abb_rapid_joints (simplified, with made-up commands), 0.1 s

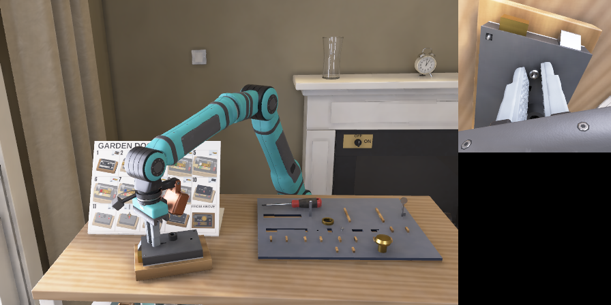R joints 31 25 75 0 80 -166, 789 -434 76, 0 0 -100, -71 -71 0, 16. Camera 1789 -126 681, -94 -9 -33, -8 100 -3
MoveAbsJ [30.8,25.4,74.8,0.2,79.5,-166.0], v10, fine, tool0;
g_MoveTo 15.7;

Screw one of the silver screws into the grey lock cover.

MoveAbsJ [30.8,25.5,74.6,0.3,79.7,-166.1], v10, fine, tool0;
g_MoveTo 0.0;
